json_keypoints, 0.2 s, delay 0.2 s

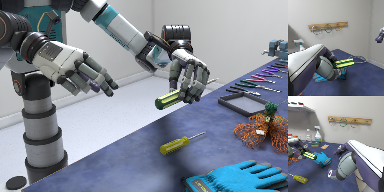R 534 -128 223, 33 55 -77, 95 -20 26, 51, tips 15 15 122, 24 81 123, 7 81 123, -9 31 78, -18 31 70. L 610 35 175, 18 -62 -77, -91 20 -38, 17, tips 14 -30 122, 21 -64 123, 4 -61 122, -12 -55 118, -28 -59 108. Camera 984 -493 423, -63 69 -36, 74 67 -2
{"right": {"points": [494.5, -194.2, 314.9, 499.9, -120.5, 213.9, 567.5, -134.9, 232.2], "thumb": [15.5, 14.5, 121.5], "index": [23.8, 80.8, 123.2], "middle": [6.5, 81.1, 122.9], "ring": [-8.6, 31.4, 78.4], "little": [-18.2, 31.4, 69.9]}, "left": {"points": [587.9, 109.2, 266.4, 592.9, 38.8, 167.5, 626.7, 31.4, 181.6], "thumb": [13.6, -30.1, 122.0], "index": [21.3, -64.3, 123.0], "middle": [4.3, -60.6, 122.3], "ring": [-12.2, -55.5, 118.4], "little": [-28.1, -59.1, 107.8]}}

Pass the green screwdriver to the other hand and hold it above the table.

{"right": {"points": [482.1, -217.6, 315.8, 487.2, -143.9, 214.6, 554.8, -158.3, 232.9], "thumb": [15.5, 14.3, 121.6], "index": [23.8, 80.7, 123.2], "middle": [6.6, 80.7, 122.9], "ring": [-8.6, 31.4, 78.2], "little": [-17.5, 31.5, 69.9]}, "left": {"points": [587.8, 109.3, 266.7, 599.8, 37.5, 170.7, 619.7, 33.2, 179.0], "thumb": [19.8, -53.1, 113.0], "index": [20.3, -49.2, 119.0], "middle": [4.5, -57.2, 121.0], "ring": [-12.4, -55.8, 119.1], "little": [-28.0, -59.8, 107.7]}}
